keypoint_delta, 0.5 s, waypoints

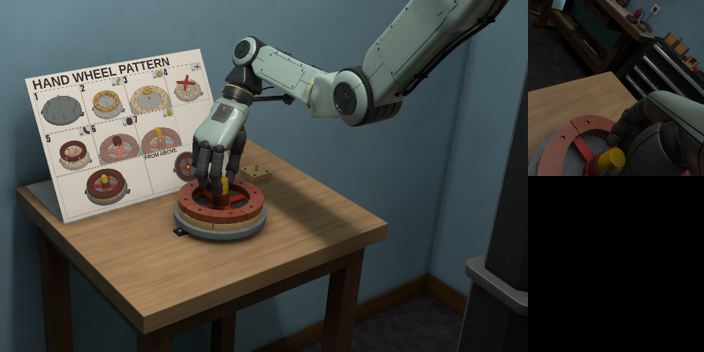R -40 762 1471, -1 100 1, -54 0 -84, 32, tips 20 30 148, 31 82 150, 8 82 150, -14 48 79. Base. Camera 854, 3 45 89, 100 -6 0

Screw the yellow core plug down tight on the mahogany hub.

R499498501474500497532500498t500502500i500493500m500493500r500501500 B500500500
